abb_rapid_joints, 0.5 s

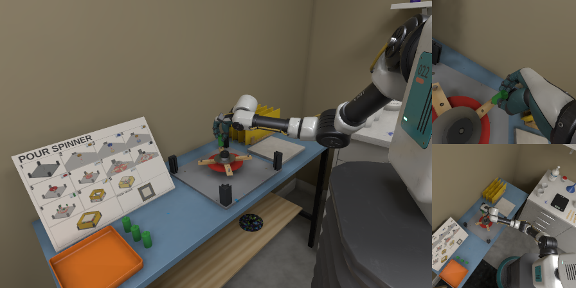R joints 14 39 76 9 -50 38, 507 -600 123, 18 -14 -97, 78 -58 23, 17, tips 15 32 124, 23 63 125, 6 64 125, -10 43 56, -22 41 51. Torso joints 442. Base. Camera 229 357 573, 27 -86 -44, -96 -28 -5
MoveAbsJ [13.7,39.1,76.3,8.6,-50.1,38.0], vmax, fine, tool0;
g_MoveTo 16.7;
Set_thumb [14.7,31.9,123.6];
Set_index [22.9,62.9,124.8];
Set_middle [5.6,64.1,124.6];
Set_ring [-9.9,43.1,55.8];
Set_little [-21.6,41.3,50.9];
Set_torso [441.6];
Set_base [0.0,0.0,0.0];

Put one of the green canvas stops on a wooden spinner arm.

MoveAbsJ [14.3,37.6,73.1,7.5,-47.9,37.3], vmax, fine, tool0;
g_MoveTo 1.7;
Set_thumb [15.5,50.0,117.6];
Set_index [22.5,54.2,121.8];
Set_middle [5.6,55.1,121.3];
Set_ring [-10.0,43.4,55.6];
Set_little [-21.3,41.3,51.0];
Set_base [0.0,0.1,0.0];
